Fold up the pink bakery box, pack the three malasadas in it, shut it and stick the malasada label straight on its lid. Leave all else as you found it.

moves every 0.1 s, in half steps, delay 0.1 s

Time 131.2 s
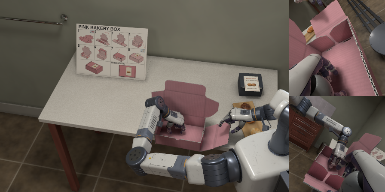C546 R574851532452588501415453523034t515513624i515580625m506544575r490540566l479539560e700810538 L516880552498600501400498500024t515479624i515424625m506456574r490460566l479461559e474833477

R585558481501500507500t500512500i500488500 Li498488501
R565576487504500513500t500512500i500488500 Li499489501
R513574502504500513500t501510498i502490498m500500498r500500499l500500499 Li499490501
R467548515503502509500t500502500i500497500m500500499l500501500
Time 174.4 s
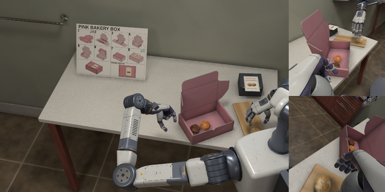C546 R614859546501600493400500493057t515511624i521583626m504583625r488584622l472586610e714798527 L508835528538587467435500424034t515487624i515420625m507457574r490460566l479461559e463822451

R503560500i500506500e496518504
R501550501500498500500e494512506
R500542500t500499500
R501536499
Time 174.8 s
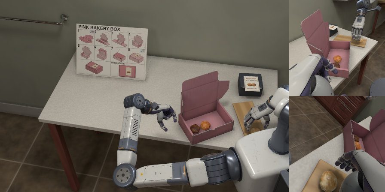C546 R615870546501600493400500492072t515503625i521590626m504591625r487591622l472592608e713801528 L508835528538587467435500424034t515487624i515420625m507457574r490460566l479461559e463822451

R501532499
R500524500
hold
R500504500
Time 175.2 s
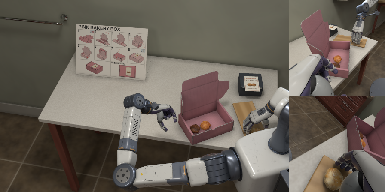C546 R615877546501600493400500492073t515503625i521590626m504591625r488591622l472592608e712804529 L508835528538587467435500424034t515487624i515420625m507457574r490460566l479461559e463822451

R500500500
hold
Rt501507500i500492500m500492500r500493500l500494502
Rt502516500i500482500m500486500r500484500l498485503
Rt502514500m500486500r499485501l498485503
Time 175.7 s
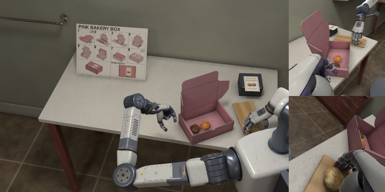C546 R615877546501600493400500492069t515504625i521589626m504589625r488590622l472591608e712804529 L508835528538587467435500424034t515487624i515420625m507457574r490460566l479461559e463822451

Rr499487501l499489501
Rr500487500l501492500
Rr501488499l501494499
Rl502495499
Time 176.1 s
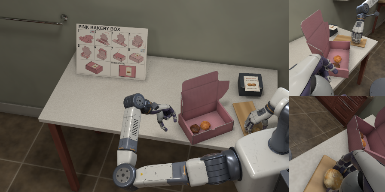C546 R615877546501600493400500492043t517517625i521574626m504575625r487570623l471574611e712804529 L508835528538587467435500424034t515487624i515420625m507457574r490460566l479461559e463822451

Rl501496499
Rl501497499
hold
hold
R500490500
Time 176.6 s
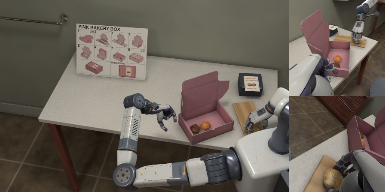C546 R615877546501600493400500492042t517517625i521574626m504575625r488563622l472567609e712804529 L508835528538587467435500424034t515487624i515420625m507457574r490460566l479461559e463822451

R500478500
R500464500
R500454500
R500438500
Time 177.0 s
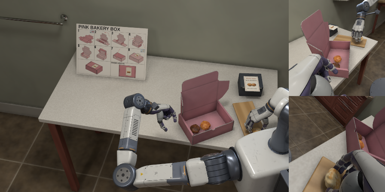C546 R615873546501600493400500492042t517517625i521574626m504575625r488563622l472567609e712803528 L508835528538587467435500424034t515487624i515420625m507457574r490460566l479461559e463822451

R500430500e509470494
R500452500
hold
hold
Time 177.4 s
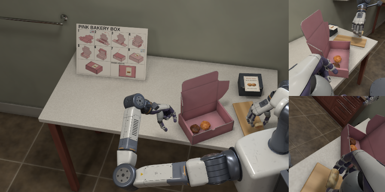C546 R615861546501600494400500492042t517517625i521573626m504575625r488563622l472567609e714798527 L508835528538587467435500424034t515487624i515420625m507457574r490460566l479461559e463822451

hold
R500500500
hold
R499498501500502500500
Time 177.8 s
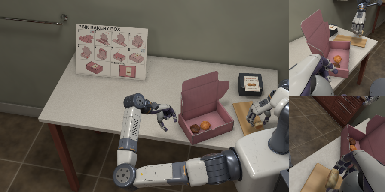C546 R615861546501600493400500492042t517517625i521573626m504575625r488563622l472567609e714798527 L508835528538587467435500424034t515487624i515420625m507457574r490460566l479461559e463822451

R480486531500520500500
R455470569500544500500
R438464585500554500500
R428470578500552500500e441468546
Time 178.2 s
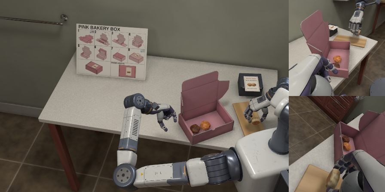C546 R611858553500600493400500507042t517517625i521573626m504575625r488563622l472567609e711797530 L508835527538587467435500424034t515487624i515420625m507457574r490460566l479461559e463822451

R419482560501544501500
R406492547501538501500
R391500531501534501500
R380504520501530499500
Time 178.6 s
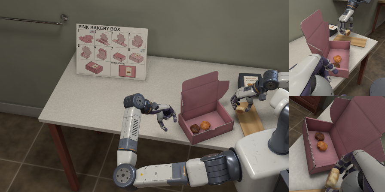C546 R594854566497600493408500539041t517517625i521573626m504575625r488563622l472567609e696792540 L508835528538587467435500424034t515487624i515420625m507457574r490460566l479461559e463823451

R391508506501520499500
R415514496501512501500e418504527
R446542491e446514516
R468572490
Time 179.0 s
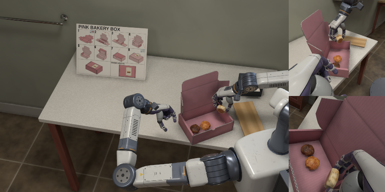C546 R572855568497600493415501552041t517517625i521573626m504575625r488563622l472567609e676791549 L507835528538587467435500424034t515487624i515420625m507457574r490460566l479461559e463823451

R483582494
R492568497
R497554500
R500546497
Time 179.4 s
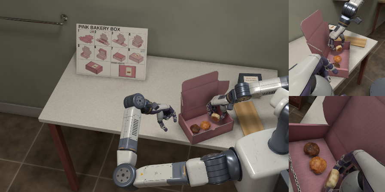C546 R568869567496600494415500553041t517517625i521573626m504575625r488563622l472567609e670799550 L508835528538587467435500424034t515487624i515420625m507457574r490460566l479461559e463822451

R501538499
R501532501
R501520501
R500510500
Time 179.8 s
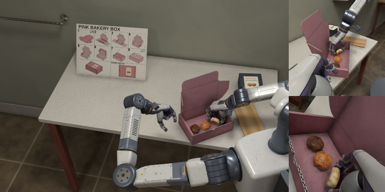C546 R568878567496600494415500553041t517518625i521573626m504575625r488563622l472567609e669804550 L508835528538587467435500424034t515487624i515420625m507457574r490460566l479461559e463822451

hold
hold
hold
R504498496
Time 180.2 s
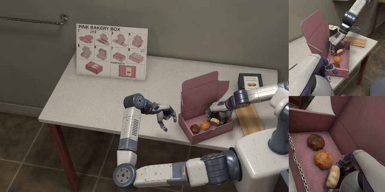C546 R568879567496600494415500553041t517518625i521573626m504575625r488563622l472567609e669805550 L508835528538587467435500424034t515487624i515420625m507457574r490460566l479461559e463822451

R509498492
R510500490
R509500489
R509500489e507496499
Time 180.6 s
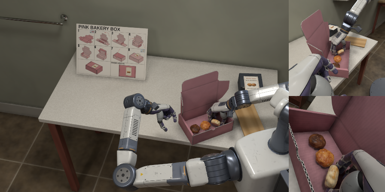C546 R569879566496600494415500553041t517518625i521573626m504575625r488563622l472567609e671805550 L508835528538587467435500424034t515487624i515420625m507457574r490460566l479461559e463822451

R507500487e507496499
R506500489e507496499
R504500487
R503500492
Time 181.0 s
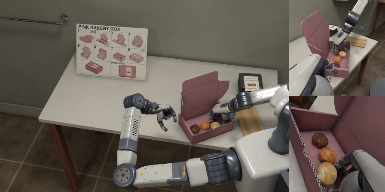C546 R570879563496600494415500553041t517518625i521573626m504575625r488563622l472567609e672805550 L508835528538587467435500424034t515487624i515420625m507457574r490460566l479461559e463822451

hold
hold
hold
R500492503t498493500i500510500m500508500r500519500l499518500
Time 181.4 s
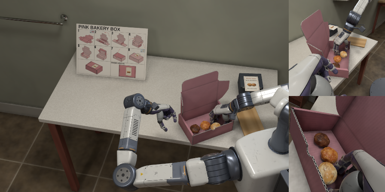C546 R571879562496600494415500553041t517518625i521573626m504575625r488563622l472567609e673805549 L508835528538587467435500424034t515487624i515420625m507457574r490460566l479461559e463822451

R499482504
R494462508l501514499
R493446510r500506499
R493428510r500503500l501501500 L504502501501502501500
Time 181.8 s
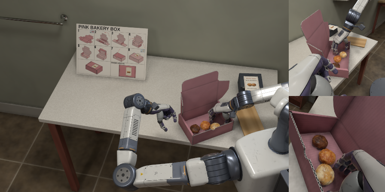C546 R570875563496600494415500553055t515512625i521582626m504582625r488581622l472584609e673802550 L508835528538587467435500424034t515487624i515420625m507457574r490460566l479461559e463822451

R497418511e507448499 L514504506507506504500
R518414516491502506500e533452491 L537512517515512513500
R545418523483504514500e567468480 L560520531525520520500
R574422534476508527500 L587528541532530527500
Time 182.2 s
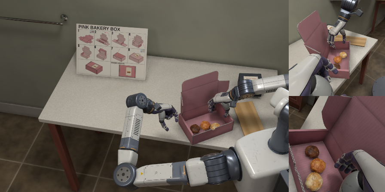C546 R570859565495600492415500553057t515511625i521582626m504583625r488584622l473586609e675793549 L511837529533590471432501427034t515487624i515420625m507457574r490460566l479461559e464824453

R593428541473508535500 L603534545538534530500
R591442539477510539500 L608540543538534530500
R577452534485510542500 L601542538534530526500
R559466523494510548500 L582544532522524517500
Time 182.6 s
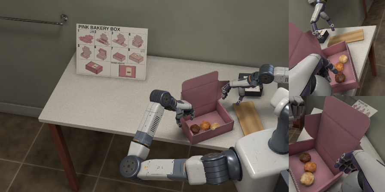C546 R587844572472593477420490559057t515511625i521583626m504583625r488584622l473586609e697795540 L530844539509599489417502445034t515487624i515420625m507457574r490460566l479461559e470831467

R546476519501510552500 L562544523513516507500
R535486513505510551500e553560448 L544540516504510501500
R525490512506510550500e539564454 L530536510501506501500
R518494510506508547500 L523532509500504500500
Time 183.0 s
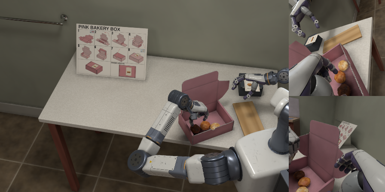C546 R596837577440577480432464564057t515511625i521583626m504583625r488584622l473586609e711807529 L543853544500600500410500456034t515487624i515420625m507457574r490460566l479461559e477837476

R514500509508508545500 L518530507
R511502506509508544500 L515528507501502499500
R507504504511508545500 L514528506500502500500
R506506506511508543500 L513524504500502500500
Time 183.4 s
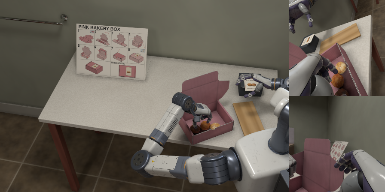C546 R599835579417555488451441565057t515511625i521583626m504583625r488584622l473586609e714825520 L548859546500600500409500458034t515487624i515420625m507457574r490460566l479461559e479840478

R504506504505506528500 L508516503
hold
hold
hold
